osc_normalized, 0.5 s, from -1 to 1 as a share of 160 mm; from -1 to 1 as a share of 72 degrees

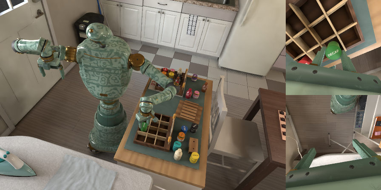R 331 -245 337, 0 0 -100, 0 100 0, 110. L 431 343 93, 0 0 -100, 61 -79 0, 45. Base. Camera 1227 354 1149, -71 -3 -70, -11 99 6

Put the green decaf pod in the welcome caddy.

[0.000, 0.000, 0.000, 0.000, 0.000, 0.000, -1.00, 0.000, -0.002, -0.137, 0.000, 0.000, 0.000, 0.21, 0.000, 0.000, 0.000]
